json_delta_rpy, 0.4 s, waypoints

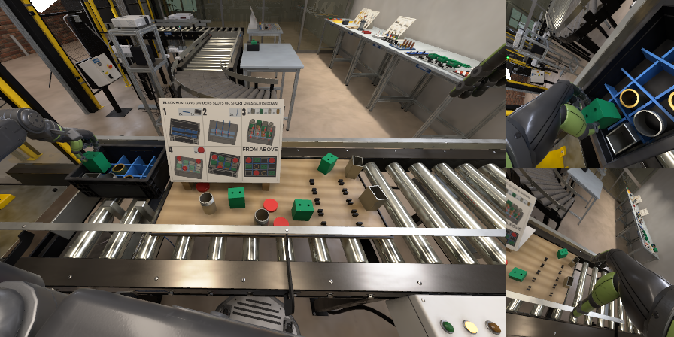R 403 -293 436, 0 0 -100, 100 0 0, 96, tips 15 -12 123, 21 106 124, 4 106 125, -13 107 122, -28 104 102. L 462 707 125, -8 22 -97, -99 -11 5, 24, tips 13 -20 124, 15 -73 125, 6 -45 63, -10 -43 55, -22 -42 51. Base. Head 10 47. Camera 101 16 558, 67 12 -73, 17 -98 0

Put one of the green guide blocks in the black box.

{"right": {"position": {"x": 0.2, "y": 0.1, "z": 0.0}, "thumb": {"thumb_x": -0.1, "thumb_y": 0.0, "thumb_z": 0.0}}, "left": {"position": {"x": 1.4, "y": 0.2, "z": -4.2}, "rotation": {"roll": -0.1, "pitch": 0.0, "yaw": 1.4}, "grip": 0.09, "thumb": {"thumb_x": 3.0, "thumb_y": -22.0, "thumb_z": -6.0}, "index": {"index_x": 2.9, "index_y": 21.7, "index_z": -5.9}, "middle": {"middle_x": 0.0, "middle_y": -0.1, "middle_z": 0.0}, "ring": {"ring_x": -0.1, "ring_y": -0.3, "ring_z": -0.1}, "little": {"little_x": 0.6, "little_y": 0.5, "little_z": 0.4}}}
